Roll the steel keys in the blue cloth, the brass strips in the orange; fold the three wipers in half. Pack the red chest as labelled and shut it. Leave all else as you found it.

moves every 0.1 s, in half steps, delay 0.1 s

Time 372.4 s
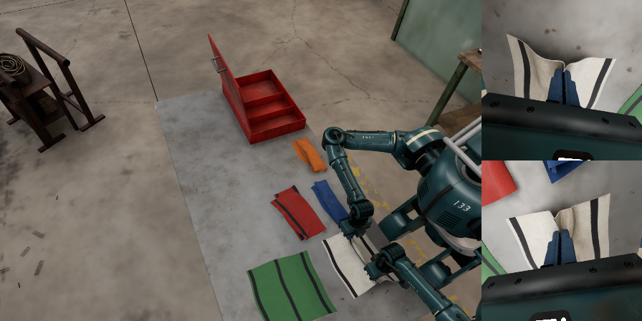C551 R601815398500600499594500533002e585751472 L615815357500600500406500467002e650751291

R524454509 L525454507
R526454509 L527454508
R528458512 L529458508
R528462512 L531462509
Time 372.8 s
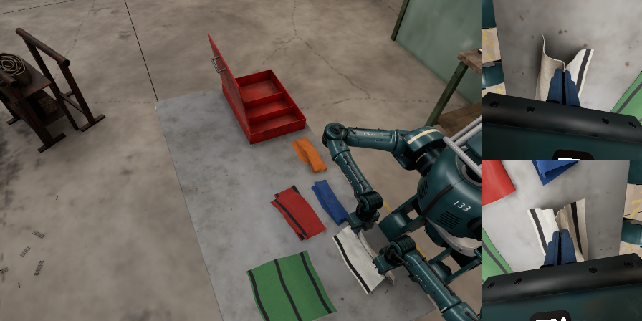C551 R608804401500600500594500534002e586747473 L622805359500600500406500467002e652746290

R528466512 L531466509
R528470512 L531470509
R529474513 L531474509
R532476511 L533476510
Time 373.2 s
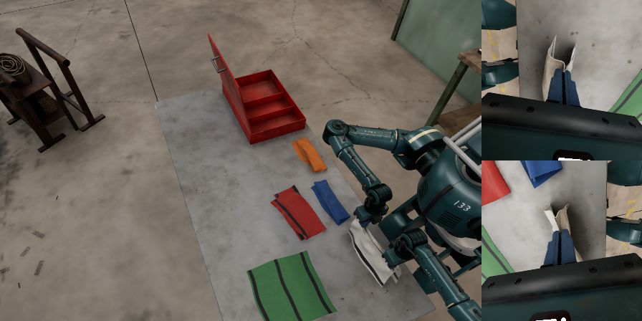C551 R614798403500600499594500533002e586743473 L629798361500600500406500467002e652743290

R534478512 L535478510
R533482514e501482496 L532480511
R520488509e501486498 L521488507
Re500494500
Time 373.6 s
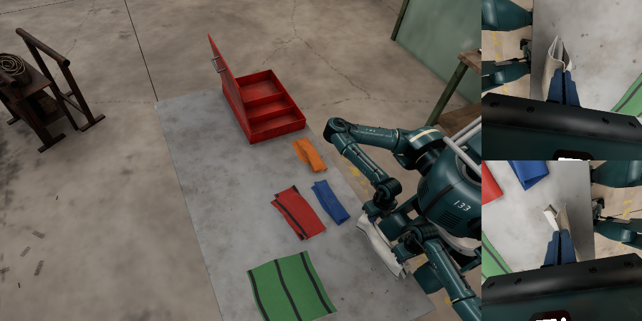C551 R619795405500600500594500534002e586740473 L634795363500600500406500467002e652740290

hold
hold
hold
hold
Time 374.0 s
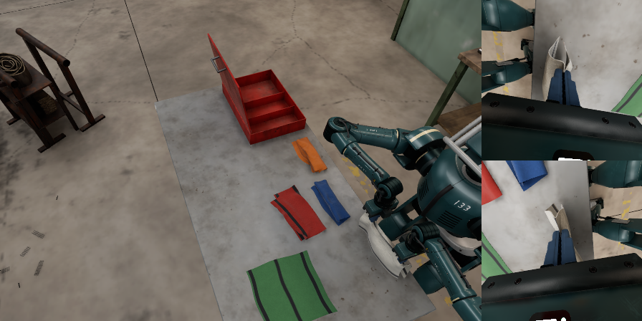C551 R619795405500600500594500534002e586740473 L634795363500600500406500467002e652740290

hold
hold
hold
hold
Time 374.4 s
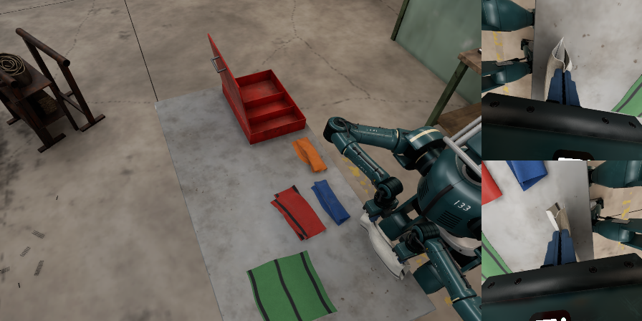C551 R619795405500600500594500534002e586740473 L634795363500600500406500467002e652740290

hold
hold
hold
hold
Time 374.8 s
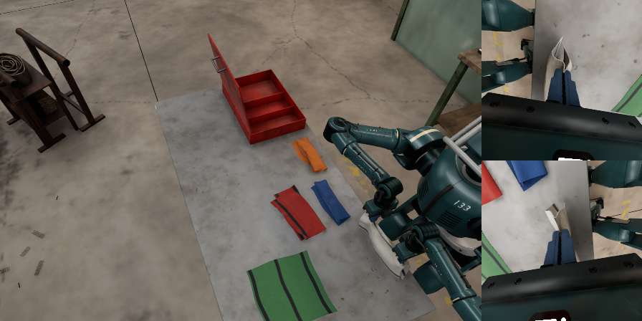C551 R619795405500600500594500534002e586740473 L634795363500600500406500467002e652740290

hold
hold
hold
hold
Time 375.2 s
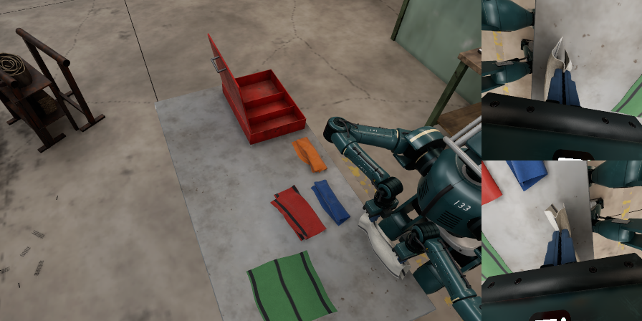C551 R619795405500600500594500534002e586740473 L634795363500600500406500467002e652740290

hold
hold
hold
hold
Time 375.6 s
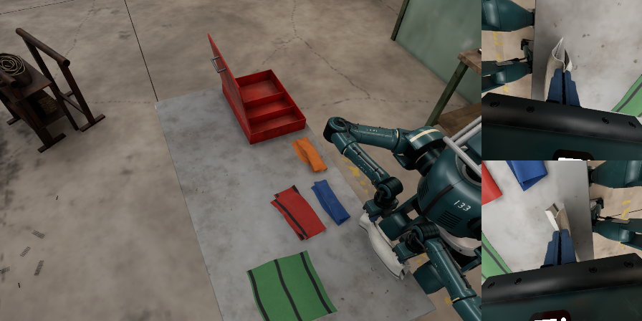C551 R619795405500600500594500534002e586740473 L634795363500600500406500467002e652740290

hold
hold
hold
hold
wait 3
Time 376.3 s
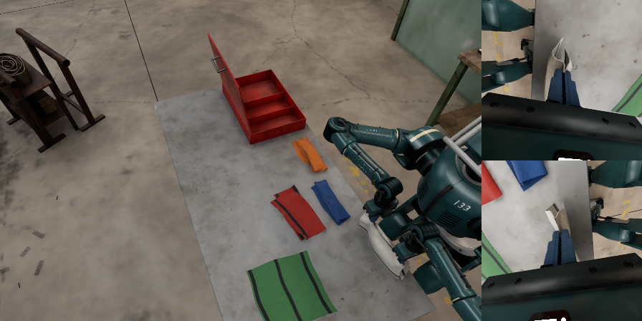C551 R619795405500600500594500534002e586740473 L634795363500600500406500467002e652740290

hold
hold
R501510503 L501510498
R502518501 L503518499
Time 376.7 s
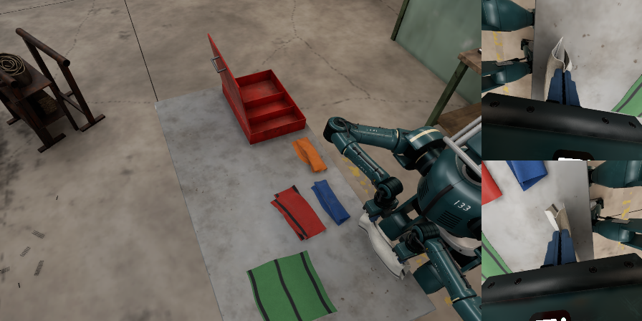C551 R620796405500600500594500533002e586740473 L634796363500600500406500467002e652741290

R502520501 L502520501
R499520502 L500520500
R496518501501500496500 L496518499501500496500
R492514499503500492500 L493514495503500492500
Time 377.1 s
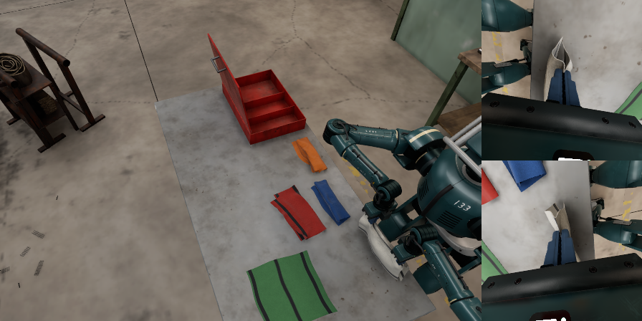C551 R619800405502600500594498533002e586743473 L634800363502600501406502467002e652743290

R484512497503500491500 L486512493503500491500
R479512494505500491500 L479512493503500491500e499504502
R477512494505500493500 L477512492501500492500
R477514494503500492500 L476512489501500492500
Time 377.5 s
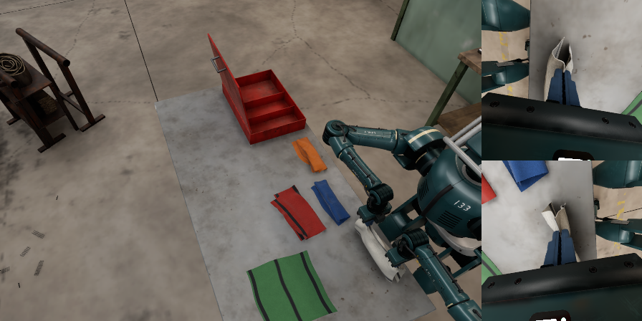C551 R615802403508600502594491533002e586745473 L629802361508600503406509467002e652745290

R477516494504500489500 L478514490504500489500
R479516494507500487500 L480516491505500487500
R480516495507500487500 L480516491505500487500
R480518495507500487500 L481518493503500486500
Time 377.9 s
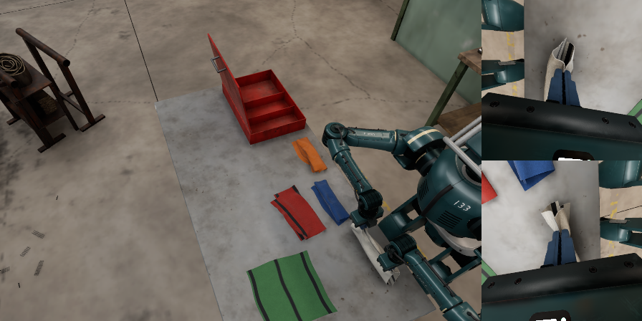C551 R611805402517598505593483533002e586748473 L625805360516598507407517467002e651748290

R479518494505500487500 L479518493503500486500
R477520494505500487500 L480520491505500487500
R479520493507500487500 L480522491505500487500
R479522493507500487500 L480522491503502486500
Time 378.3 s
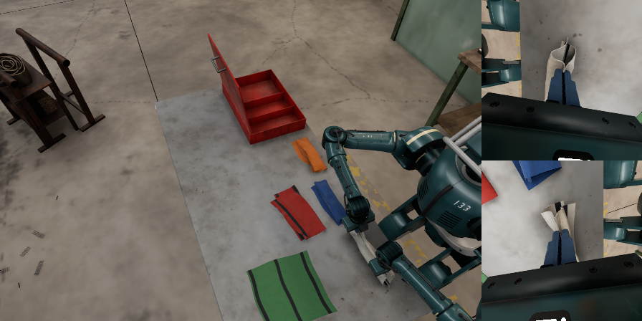C551 R606809400526596509591472532002e585752470 L621809358526596510409528468002e649751292

R479524494505500485500 L480524491503502484500
R479526494507500481500 L477526492507500481500
R479528494509500480500 L477528492507500479500
R477530494509500480500 L480530491507500479500
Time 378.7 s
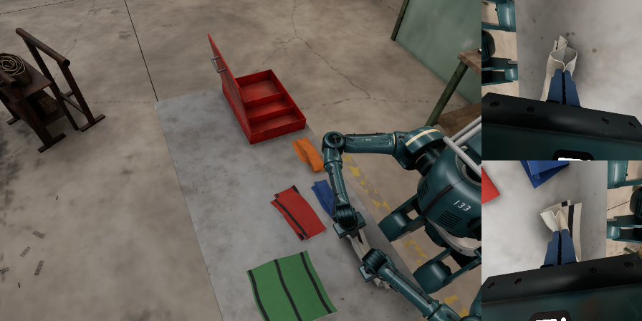C551 R601814398541590514585457530002e585756466 L615815357541590515415543470002e646756295

R479530494507498479500 L482530491505500480500
R482526496507498481500 L482526491505500480500
R484524497508500484500 L483524494506500483500
R484522497507500486500e502512471 L485520495505500485500
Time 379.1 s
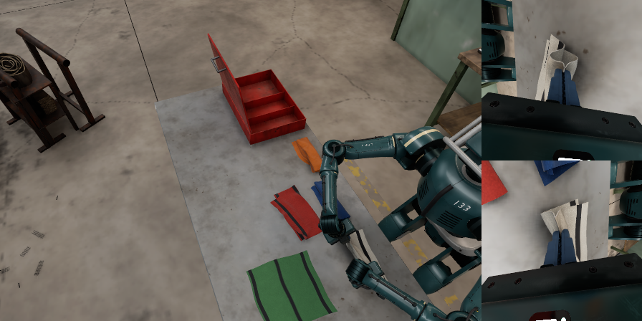C551 R597820397553583518578444527002e585762460 L612820355552583519422556472002e642761300

R486520497507500486500 L487518493503500484500
R486516497505500485500 L487518493503500484500
R490516499505500485500 L489518494505502485500
R492512499505500487500 L493514495505502487500
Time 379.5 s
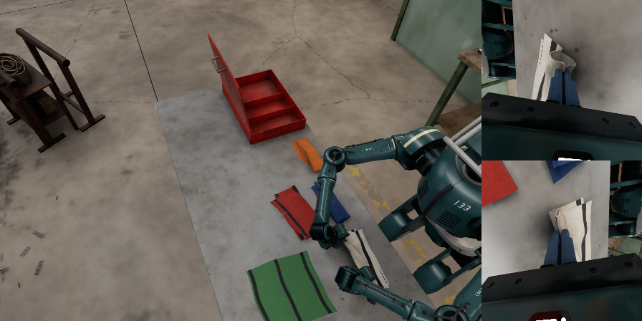C551 R595823396561577521572436525002e586765454 L609823354560577522428564475002e639765306

R494508500 L497508497501500492500
R497504501503498499500
hold
hold
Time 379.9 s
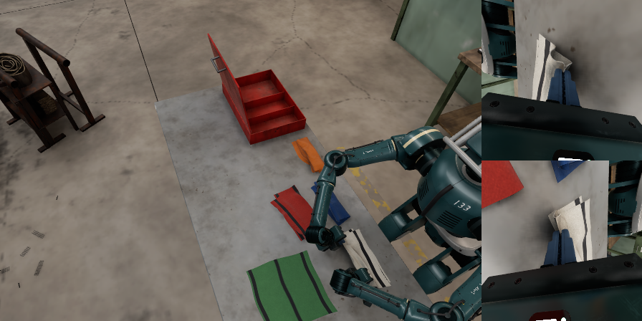C551 R594823396563575522570433525002e586766452 L609823354563574522430567475002e638766307

hold
R503500503500500500510 L504500499500500500510
R507496505500500500518 L506496500500500500518
R505496504 L506496500
R503496499500500500510 L502496501500500500509
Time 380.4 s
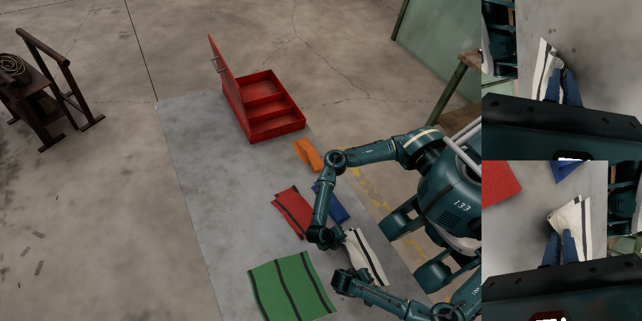C551 R595823396563575522570433525016e586765453 L610823354563574522430567475017e639765306

R499496497499500502500 L498496499499500504500e499486496
R494494498498500506500 L492496497497500508500
R489496496497500509500 L487496495497500508500
R481496493497500509500 L483496494497500508503
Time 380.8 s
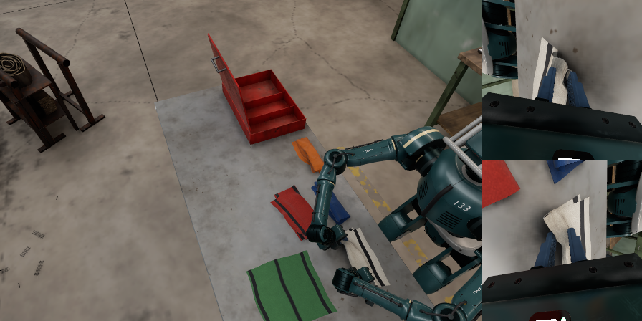C551 R594822396560577521573437526021e586764454 L608822354560577521427563474021e638763306

R476496491497500509500 L477496492497500509500
R476496491497500508503 L476496491497500508500
R485498495 L484498497498500506500
R496500499499500502500
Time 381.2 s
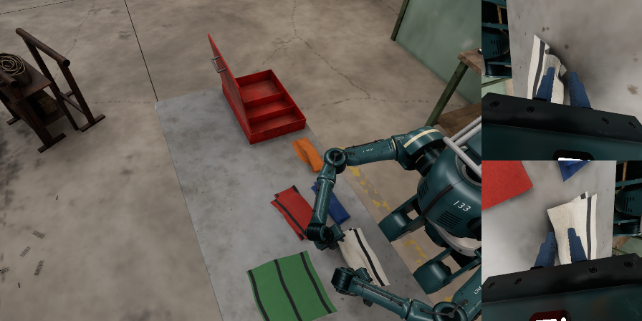C551 R589821394556581519576441527024e586763453 L604821352555581520424559473024e638762306

R500500500 L500500500
hold
hold
hold
R485492484495500513503 L483490483496500511503
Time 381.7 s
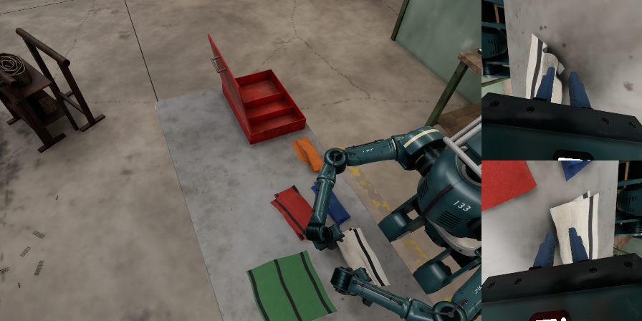C551 R589821394556581519576441527024e586763453 L604821352555581520424559473024e638762306

R466484469491500526506e495466490 L465484468491500524506
R455482465489498530500 L455484465489500530500
R449490469489500530500 L450490467489500530500
R438498471489500530500 L440498472489500530500
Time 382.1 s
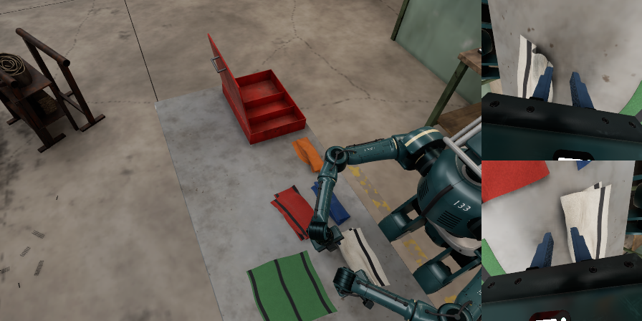C551 R580818387537592513587461530030e585757451 L595818345537592513413540469030e639757303

R430502471489500530504 L431502473489500532504e497482503
R423504471489500532500 L423504472489500532500e490484511
R420504474489500532500 L421504472489502532500e489486513
R428502476489500532500 L428504476489502532500e495494507
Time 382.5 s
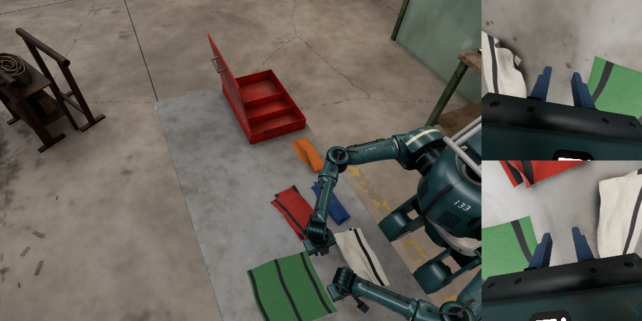C551 R564819381515599505593485533034e585754447 L578819339514599505407515467034e637753305

R442502479489500530500 L442502479489500530500e500496500
R460504486493500519500 L459504485493500519500
R473508492 L474506491
R480512495 L480512495
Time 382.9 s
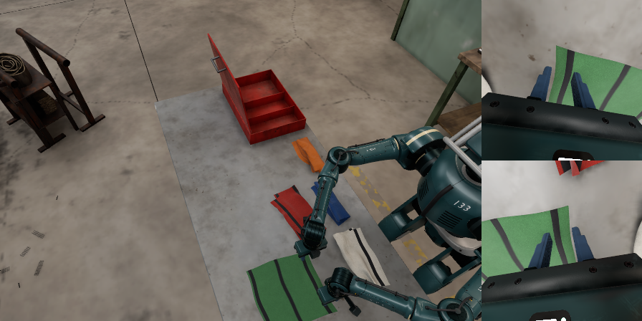C551 R555819378500600500594500533034e586754445 L569819336500600500406500467034e636754307

R485514495 L485514495
R489516496 L489516496
R492518497 L492518497
hold
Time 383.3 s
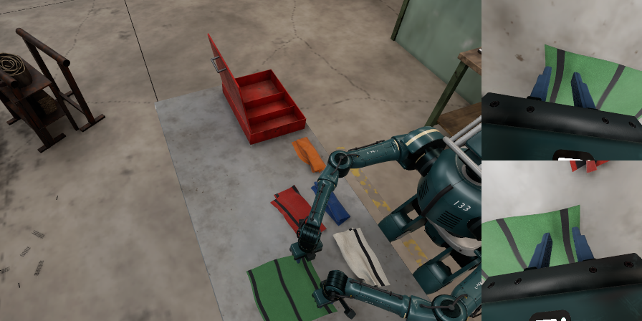C551 R551822377500600500594500533034e586756443 L566822335500600500406500467034e635756309

L500504500
R500500500
hold
hold
R500506500 L498504499
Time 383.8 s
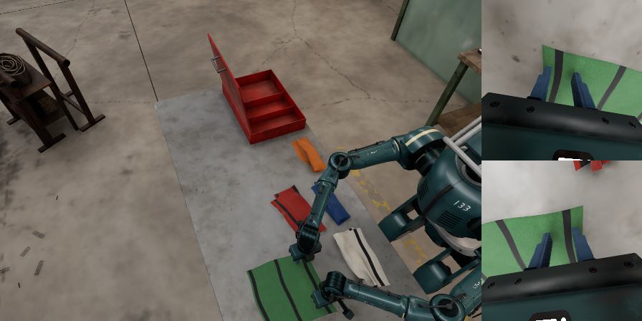C551 R551823377500600500594500533034e587756442 L566823335500600500406500467034e635756309

R498510499 L498510499
R498512499 L498512499
R498510499 L498510499
R498508499 L500508500
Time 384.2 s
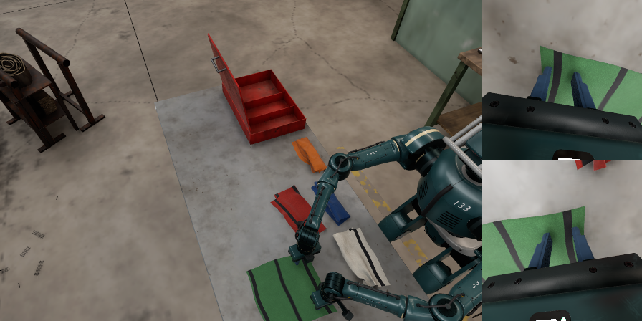C551 R551826377500600500594500533034e587758442 L565826335500600500406500467034e634757310

R500506500 L500508500
R500506500 L500506500
R500506500 L500504500
R500506500 L500506500
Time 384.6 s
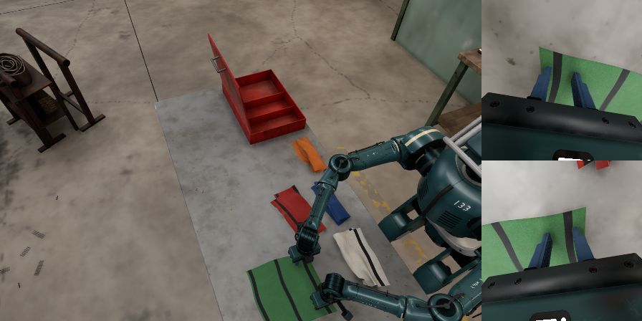C551 R551827377500600500594500533034e587758441 L565827335500600500406500467034e634758310

hold
hold
R511506504 L511506504
R523506508 L523506508
R528506510 L528506510
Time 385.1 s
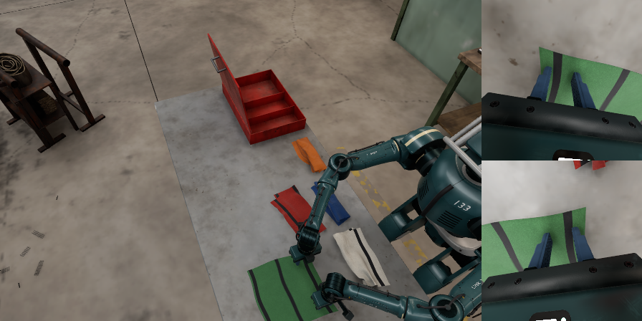C551 R554827378500600500594500533034e586758444 L568827336500600500406500467034e636758308

R528506510 L529506508
R528506512e496494524 L529506508
R528506512e495492520 L529506508
R528506510 L528506510
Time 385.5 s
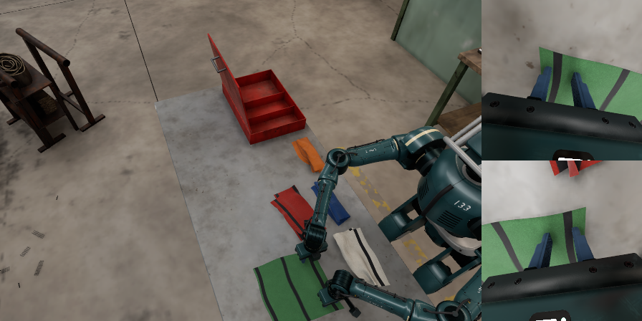C551 R560827380500600500594500533034e585757449 L574827338500600500406500467034e639757304

R528506510 L529506508e509494486
R528506510 L529506508
R528506510 L529506508
R528506510 L528506510
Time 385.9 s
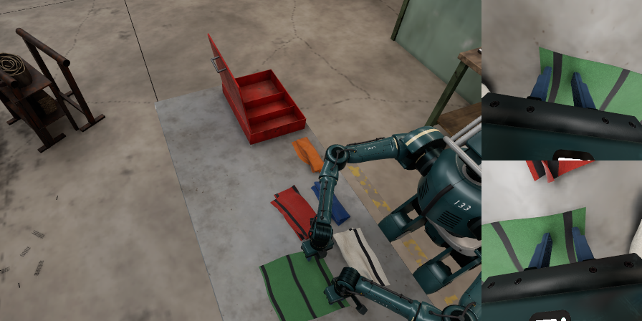C551 R565827382500600500594500533034e585756453 L580827340500600500406500467034e641756301

R528506510 L529506508
R528506510 L529506508
R528506512 L529506508
R528506510 L530506511
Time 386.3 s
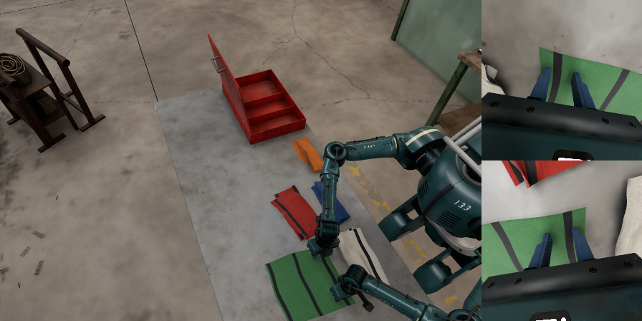C551 R571827384500600500594500533034e585756456 L586827342500600500406500467034e644756298

R526506509 L528506510
R517506506 L518506504
R507506505
hold
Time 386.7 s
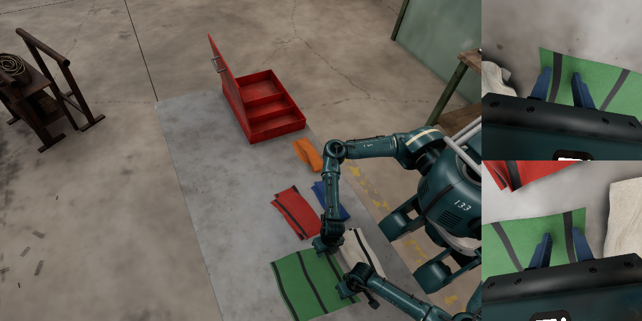C551 R574827385500600500594500533034e585756458 L589827343500600500406500467034e645756297

hold
R500496500 L500496500
R498488499 L500486500
R496482499 L498482499
R494482498 L494484498
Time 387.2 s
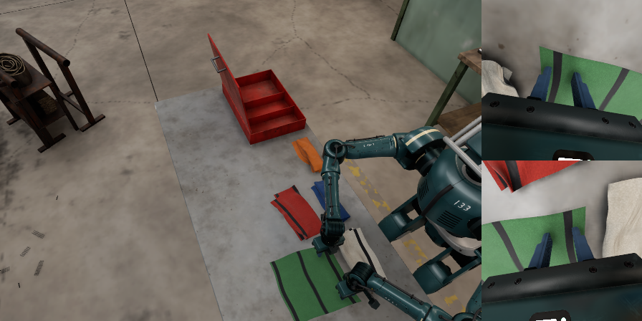C551 R574825385500600500594500533034e585755458 L589825343500600500406500467034e645755296

R485488495 L483488494
R474492491 L472492490
R459494485 L459494485e483492517
R447496481 L447494481
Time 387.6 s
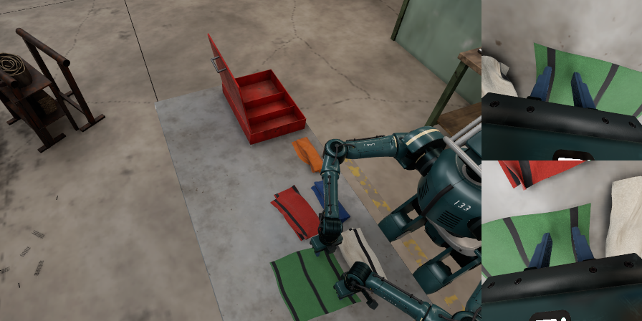C551 R569822383500600500594500533034e585754455 L584823341500600500406500467034e643754299

R442496479 L442496479
R443496480 L443498480
R451498483 L451498483
R462500487 L462498487
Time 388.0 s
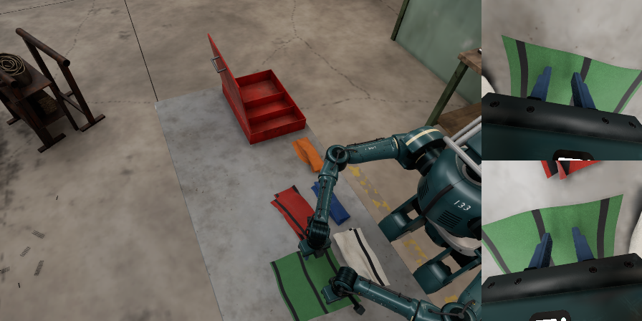C551 R557821379501600500594499533034e586755447 L572821337500600500406500467034e637755306

R477504492 L477504492
R489506496 L489508496
R494504498 L494506498
Re500492500
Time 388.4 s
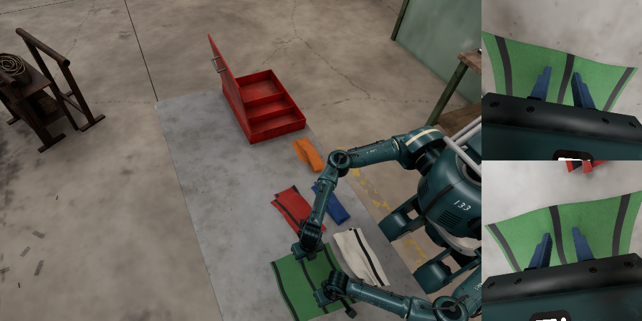C551 R553822377501600500594500533034e586756444 L567822335500600500406500467034e636756308

hold
hold
R501504498500500500503 L496502505500498500503
R500508494499500502504 L493508508500498500504
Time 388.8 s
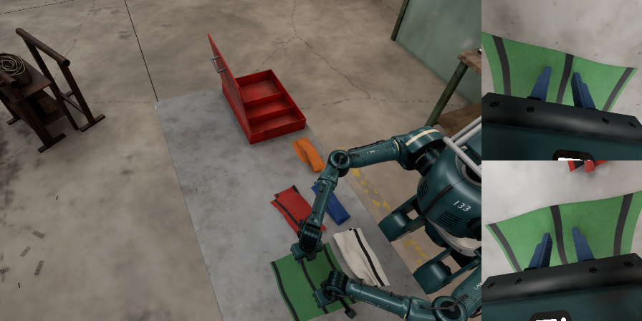C551 R553822377500600500594500533034e586755444 L567822335500600500406500467034e635756309

R501510492 L492510510500500500500
R500510494 L494510506
R499510496 L494510504
R499510496 L497508503
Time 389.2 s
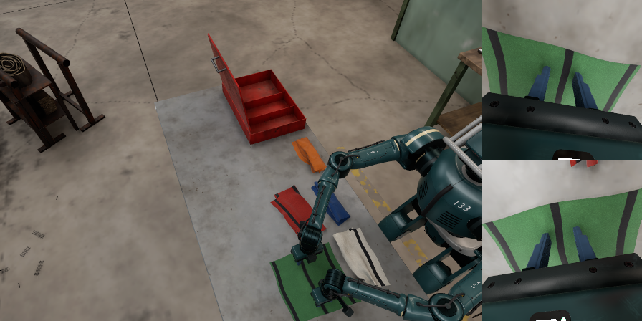C551 R553825376500600499594501533038e587757442 L565825337500600500406500467038e634757311

R501510498 L499508502
R500508500 L500508500
R499508502 L500508500
R500508500 L500508500
